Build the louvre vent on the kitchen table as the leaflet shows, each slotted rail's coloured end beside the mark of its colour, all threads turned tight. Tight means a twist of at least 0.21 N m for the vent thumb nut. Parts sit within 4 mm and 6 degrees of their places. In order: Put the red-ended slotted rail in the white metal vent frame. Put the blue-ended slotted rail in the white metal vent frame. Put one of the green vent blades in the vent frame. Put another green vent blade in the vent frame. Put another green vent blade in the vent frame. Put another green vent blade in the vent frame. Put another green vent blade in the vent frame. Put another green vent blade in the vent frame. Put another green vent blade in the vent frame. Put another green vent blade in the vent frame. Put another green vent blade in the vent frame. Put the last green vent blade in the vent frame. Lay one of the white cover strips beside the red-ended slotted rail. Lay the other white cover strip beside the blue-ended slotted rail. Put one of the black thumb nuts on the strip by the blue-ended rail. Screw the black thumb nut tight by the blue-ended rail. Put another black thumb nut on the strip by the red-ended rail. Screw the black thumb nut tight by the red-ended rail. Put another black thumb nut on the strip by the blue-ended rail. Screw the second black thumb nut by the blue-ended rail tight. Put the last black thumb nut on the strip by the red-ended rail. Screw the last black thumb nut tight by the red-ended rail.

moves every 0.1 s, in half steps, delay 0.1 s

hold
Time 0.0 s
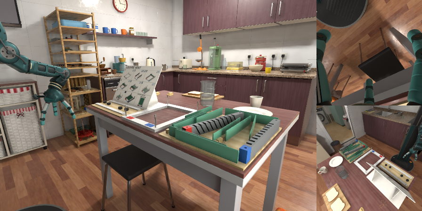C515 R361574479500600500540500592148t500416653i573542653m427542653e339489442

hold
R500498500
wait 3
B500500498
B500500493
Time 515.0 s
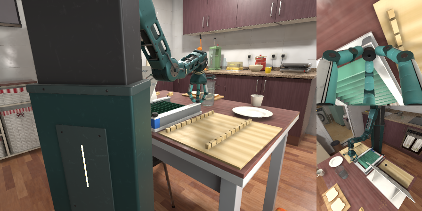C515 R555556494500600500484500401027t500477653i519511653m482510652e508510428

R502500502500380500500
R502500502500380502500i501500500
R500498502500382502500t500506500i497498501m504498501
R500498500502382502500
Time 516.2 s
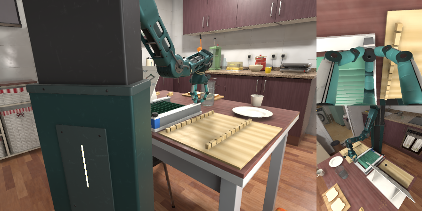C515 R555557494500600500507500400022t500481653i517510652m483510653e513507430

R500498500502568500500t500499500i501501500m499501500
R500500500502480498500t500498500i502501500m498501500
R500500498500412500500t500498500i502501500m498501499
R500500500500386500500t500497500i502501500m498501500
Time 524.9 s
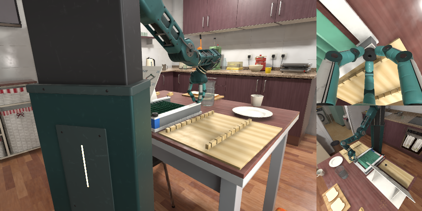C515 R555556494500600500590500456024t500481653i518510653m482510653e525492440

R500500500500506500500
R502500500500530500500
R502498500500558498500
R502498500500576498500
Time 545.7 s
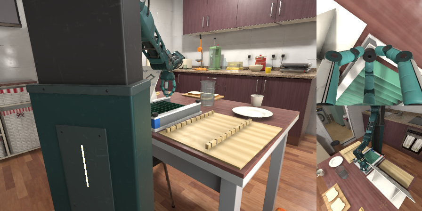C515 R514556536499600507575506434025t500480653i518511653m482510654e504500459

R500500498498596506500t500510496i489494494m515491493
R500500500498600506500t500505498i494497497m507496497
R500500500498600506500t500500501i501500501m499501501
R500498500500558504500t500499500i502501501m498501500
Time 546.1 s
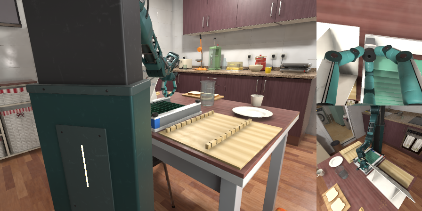C515 R514556536498600506525506403023t500480653i518510653m483510653e498509454

R498498500502484498500t500498500i502501501m497501500
R500500500502426494500t500497500i502501500m497502500
R500502500502402494500t500497500i503502500m497502500
R500500500502400494500t500508499i497498499m507496499
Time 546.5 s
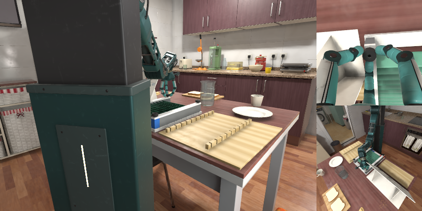C515 R514556536499600506523506403029t500478654i520511654m480511654e498510454

R500500500502400494500t500508499i497498499
R500498502502422496500t500508499i497499499
R502498500502460500500t500504498i496498498m505497497
R502498500500488500500t500506496i491495496m510494494
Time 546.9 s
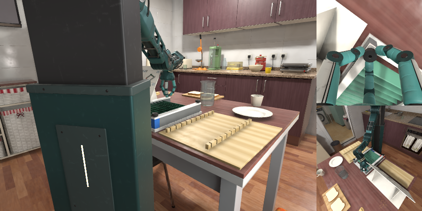C515 R514556536499600507578505438024t500481654i519511653m482510655e504499460

Rt500510495i487493494m514492492
Rt500511495i487492494m515492492
R502498500500522502500t500508497i491495496m511494495
R502498500500558504500
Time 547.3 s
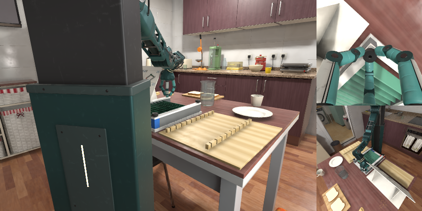C515 R514556536498600507581505442022t500482653i518510653m483510653e505497461

R502498500498586504500
R500498498498598506500
R500498498500598506500t500504498i496498498m506497497
R500498498500598506500t500501500i500500501m501500500
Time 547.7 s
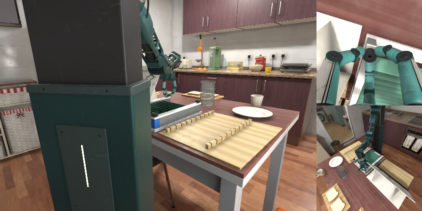C515 R514556537498600506542506409023t500481653i518510653m483510654e500507455

Rt500499500i501500500m499500500
R500498498500484498500t500499500i502501500m499501500
R500500498500426494500t500498499i502501499m498501499
R500500500502404494500t500498499i502501499m497502499
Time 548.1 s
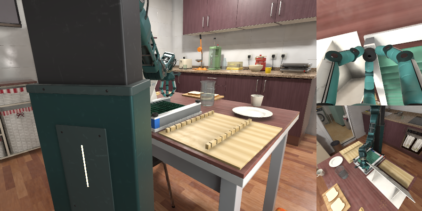C515 R514556536499600507508507401026t500479654i519511653m482510654e497511453

R500500500502400494500t500503499i495497500m507496499
R500500500502400494500t500502499i496498500m506497499
R498498502502442498500t500501499
R500498502500516502500t500502499i498499499
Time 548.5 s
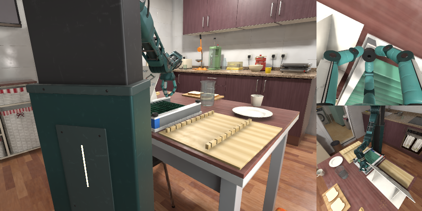C515 R514556536499600507569505428024t500479653i518511653m483510654e503502458

R500500500498574506500t500506498i493496497m508495496
R500500500498596506500t500510496i489494494m513493493
R500500500500600506500t500504498i495497497m506496497
R500500500500600506500t500499500i501501501m499500501
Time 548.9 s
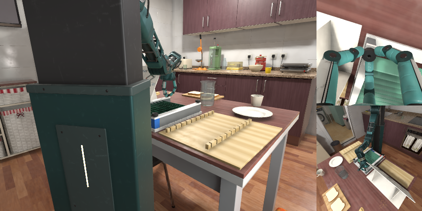C515 R514556536498600506550506414023t500480652i518510653m483510653e500507455

Rt500498500i502501501m498501501
R498500500500484498500t500497500i503502501m498501500
R500500500500426494500t500497500m498501500
R502500502502404494500i502501500
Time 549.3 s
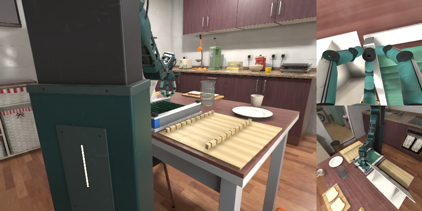C515 R514556536498600507501507400026t500478652i519511653m482510654e497511453

R500500502502400494500t500504500i494497499m507496499
R500500500502400494500
R498498500502442498500
R500498502500516504500t500501500i497499499m504497498
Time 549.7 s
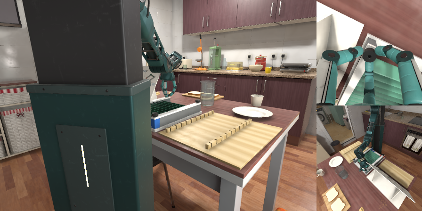C515 R514556536499600506569505428025t500479652i518511653m483510654e503502458

R500500502498574506500t500504498i493496496m509495495
R500500500498596506500t500507497i489494494m514492492
R500498500500600506500t500503499i495497498m507496497
R500498500500600506500t500500501i501501501m499500501
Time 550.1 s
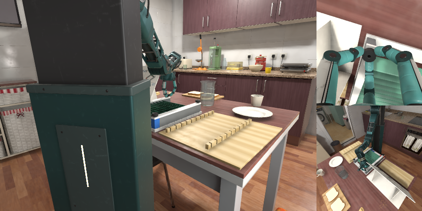C515 R514556536498600506542506409023t500479652i517510653m484509654e500507455

R500498502500558504500t500498500i502501501m498501501
R498498500500482498500t500498500i502501500m498501500
R500500500500424494500t500497500i502501500m498501500
R500502500502404494500t500497500i503502500m497501500
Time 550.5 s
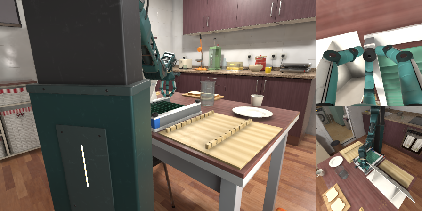C515 R514556536498600507508507401027t500478653i519511654m482510655e497511453

R500500502502402494500t500506500i494496499m509495498
R500500500502402494500t500506500
R500498500502442498500
R502498500500516502500t500502499i496498498m507496497
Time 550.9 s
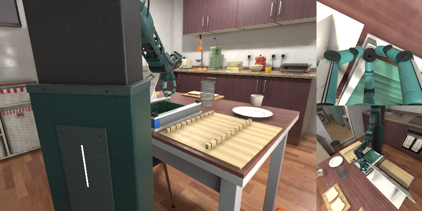C515 R514556536499600506569505428024t500480653i519511654m483510655e503502459

R500500500498574506500t500506497i491495495m511494494
R500500500498596506500t500510495i487493493m516491491
R500500500500600506500t500505498i494496497m508496496
R500498500500600506500t500500501i500500501m499500501
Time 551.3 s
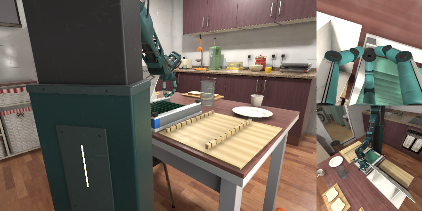C515 R514556536498600506542506409022t500480653i518510653m484509654e500507455

R500498500500558504500t500498501i501501501m498501501
R500500500500482498500t500498500i502501500m498501500
R500502500500424494500t500497500i502501500m498501500
R500500500502404494500t500497500i503502500m497502500
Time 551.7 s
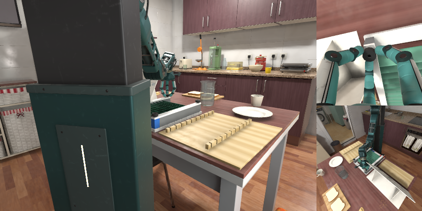C515 R514556536498600506508507401026t500478654i519511654m482510655e497511453

R500498502502402494500t500508499i493496499m506496497
R500500500502400494500t500508499
R500498500502442498500t500508499m506497498
R500500500500516502500t500504498i495497497m508496497
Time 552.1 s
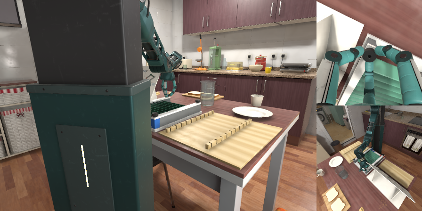C515 R514556536499600506563505422025t500479654i519511654m482510654e503502459

R500500500498574506500t500508496i490494494m512493494
R500500498498596506500t500511494i486492492m517490491
R500500500500600506500t500506498i493496497m508495496
R500498500500600506500t500500501i500500501m499501501
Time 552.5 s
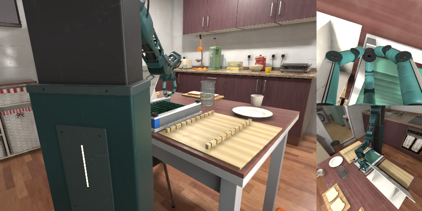C515 R514556536498600506550506414023t500480654i517510653m483510654e500507455

Rt500499501i501501501m498501501
R498500500502484498500t500498500i502501501m498501500
R500500500500426494500t500498500i502501500m497501500
R500500500502402492500t500497500i503501500m497502500
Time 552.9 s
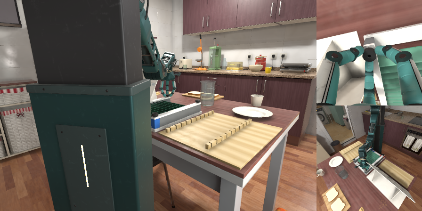C515 R514556536498600507508507401026t500478654i519511654m482511655e497511453

R500498502502400494500t500505498i495497498m509495498
R500500500502400494500t500505498i496497498m509495498
R500498502502442498500m509495498
R502498502500516502500t500505498i494496497m506497496
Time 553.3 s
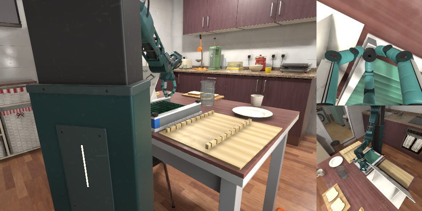C515 R514556536499600506569505428025t500479653i519511654m483510655e503502458

R502500502498576506500t500508497i489494495m511494494
R500500500500598506500t500511495i485492493m515491491
R500498500500600506500t500506498i493496497m508496497
R500498500500600506500t500499500i501501500m500500501
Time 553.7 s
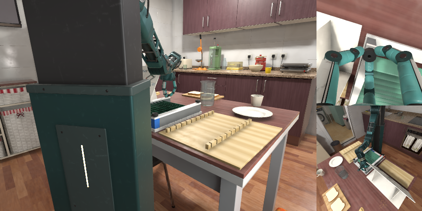C515 R514556536498600506550506414023t500480653i518510653m484509654e500507455

R500498500500558504500t500498500i502501500m499501501
R500498500500484498500t500498500i503502500m499501500
R500500500500426494500t500497500m498501500
R500500500502402494500t500497500i503502500m497502500
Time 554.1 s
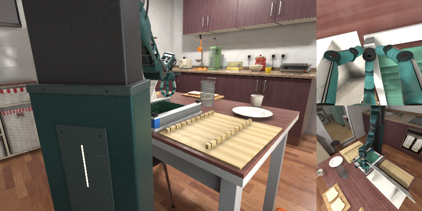C515 R514556536498600507508507401027t500478653i520511653m482510655e497511453

R500500500502400494500t500507499i494497499m505497498
R500500500502400494500t500507499
R498498500502422496500t500507499m505497498
R500498500502460500500t500503498i497498498m506496497
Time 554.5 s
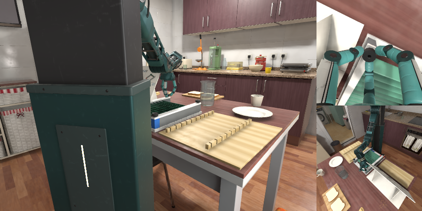C515 R514556536499600507569505428025t500480653i518511653m482510654e503502458

Rt500506497i492496496m511494495
R500500500500498500500t500510495i488493493m515491492
Rt500511495i487493493m516491491
Rm515491492
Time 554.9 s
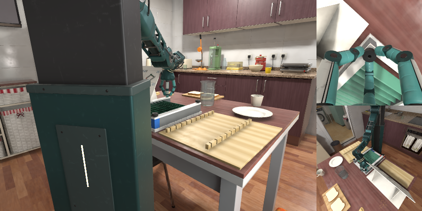C515 R514556536498600507581506442023t500480653i518510653m483510654e505498461

R500498500500522502500
R500498500498558504500
R500498500498586506500
R500498500498598506500
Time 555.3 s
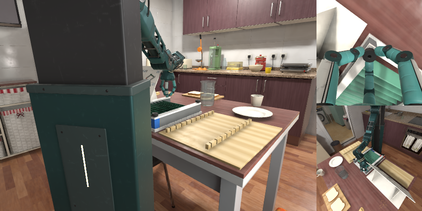C515 R514556536498600506570506429023t500480652i518510652m483510653e503502458

R500498500500600506500t500505498i494496497m508496497
R500498500500598506500t500501500i500500501m501500500
Rt500499500i501501500m499500500
R500498500500484498500t500499500i502501500m499501499
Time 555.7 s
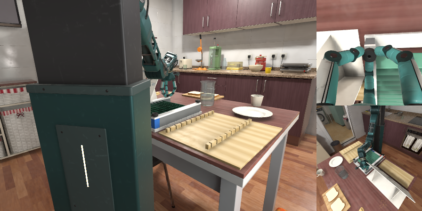C515 R514556536498600507508507401024t500480653i518510652m483510654e497511453

R500500498500426494500t500498499i502501499m499501499
R500500500502402494500t500497499m498501499
R500500500502400494500t500501500i496498500m502499499
R500500500502400494500t500500501i496498500
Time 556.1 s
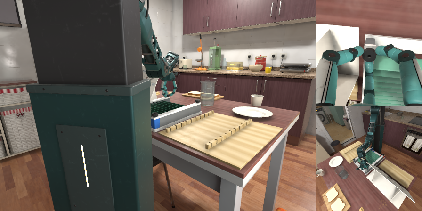C515 R514556536499600507540506409028t500477652i520512652m481511653e500508455

R498500500502442498500t500499500m501499499
R500498500500516502500t500502499m503499499
R500500500498576506500t500506498i494497497m507496497
R498500500498596508500t500509497i490494495m512493495
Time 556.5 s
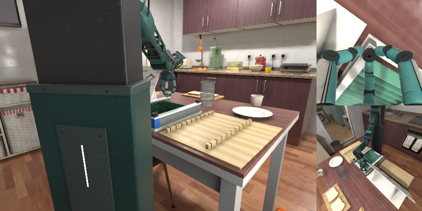C515 R514556536499600507570506429026t500477652i518510653m482511653e503502458

R498500500498600506500t500507497i491495495m510494495
R498500500498600506500t500503499i496498498m504498498
R498498500500558502500t500498500i502501500m498501500
R498498500502484498500t500497500i504502500m496502500
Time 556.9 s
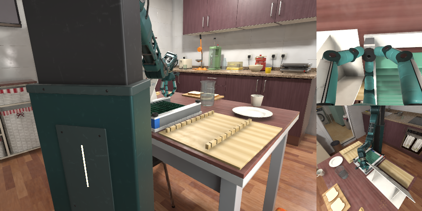C515 R514556536498600506508506401023t500479652i517510652m483510652e497510453

R500500500502426494500t500497500i503502500
R502500500502404494500i502501500
R502500502502400494500t500504500m504498500
R502500502502400494500
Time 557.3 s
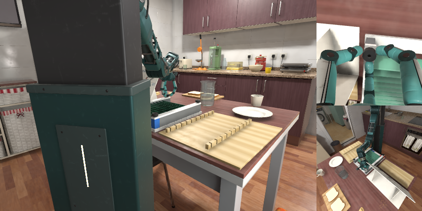C515 R514556536499600506540506409031t500476652i521512652m480512652e500508455

R500498500502442496500
R500498500500516502500t500499500m501500500
R500500498498574506500t500503499i496498499m506497497
R500500500498598506500t500506497i492495496m509495495
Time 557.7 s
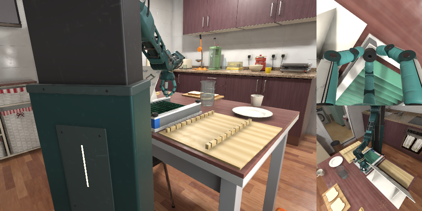C515 R514556536499600507570506429027t500479652i521512652m482510653e503502458

R500500500500600506500t500504499i496498499m504498498
R500500502500600506500t500500501i502501500m498501501
R500498502500558504500t500498500i503502501m497502501
R500500500500484498500t500498500i504502501
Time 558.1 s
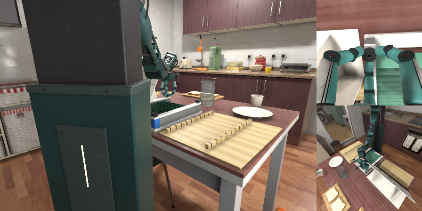C515 R514556536498600507508507401025t500479653i519511651m483510652e497511453

R502500498500426494500
R502500500502404494500t500498500i501500500m497501500
R500498502502400494500t500505500i496498500m505497500
R500500500502400494500m505497500
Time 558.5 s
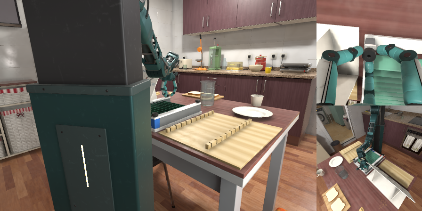C515 R514556536499600506540506409031t500477653i522513652m481511653e500508455

R498498500502442498500
R502500500500518502500t500500499i496498500m501500499
R502502500498576506500t500503498i497498499m506497497
R500500500498596506500t500507497i494496497m510494495
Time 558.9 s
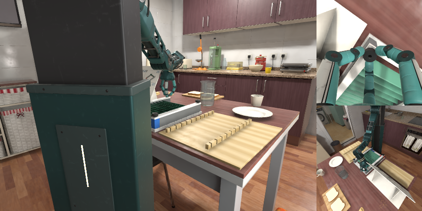C515 R514556536498600506569506428025t500480653i519511653m482510654e503502459

R500500500500598506500t500504499i497499498m505497498
R500500500500600506500t500500501i501501501m499501501
R500498500500558504500t500499501i502501501m498501501
R500498500500484498500t500498500i503502500m498501500
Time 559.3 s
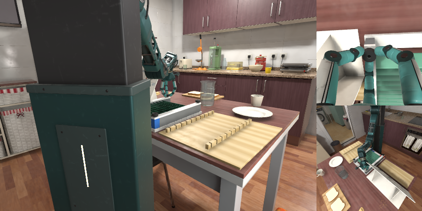C515 R514556536498600507508507401024t500479653i518510652m483510653e497511453

R500500500500426494500t500498500m497501500
R500502500502404494500t500497500i503502500m497502500
R500500500502400494500t500507499i496498500m506496499
R500498500502400494500i496498500m507496499
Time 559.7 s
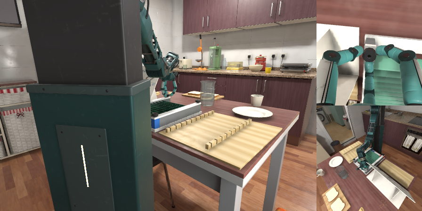C515 R514556536499600506540506408030t500477654i521512652m480511654e500508455

R498498502502442498500
R500500500500516502500t500503499i499500500m503498499
R502500498500574506500t500506498i495497498m508495496
R500500498498598506500t500509495i491495495m513493493
